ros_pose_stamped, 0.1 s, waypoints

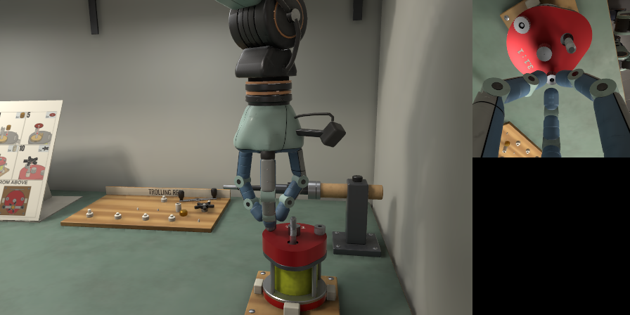R 440 -168 126, 1 0 -100, -77 63 -1, 13, tips 0 -14 146, 12 7 147, -13 7 146. Base. Camera -31 -373 309, 86 47 -20, 47 -88 -3
pose: {position: {x: 0.4400, y: -0.1682, z: 0.1261}, orientation: {x: -0.428, y: 0.904, z: -0.003, w: 0.004}}
gripper: {position: 0.0126}
thumb: {thumb_x: 0.0000, thumb_y: -0.0140, thumb_z: 0.1464}
index: {index_x: 0.0122, index_y: 0.0072, index_z: 0.1468}
middle: {middle_x: -0.0126, middle_y: 0.0074, middle_z: 0.1462}
base: {forward: 0.0000, left: 0.0000, turn_left: 0.000}

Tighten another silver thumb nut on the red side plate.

pose: {position: {x: 0.4395, y: -0.1683, z: 0.1257}, orientation: {x: -0.425, y: 0.905, z: 0.001, w: 0.002}}
gripper: {position: 0.0025}
thumb: {thumb_x: 0.0000, thumb_y: -0.0092, thumb_z: 0.1464}
index: {index_x: 0.0073, index_y: 0.0042, index_z: 0.1468}
middle: {middle_x: -0.0087, middle_y: 0.0054, middle_z: 0.1462}
base: {forward: 0.0000, left: 0.0001, turn_left: 0.000}
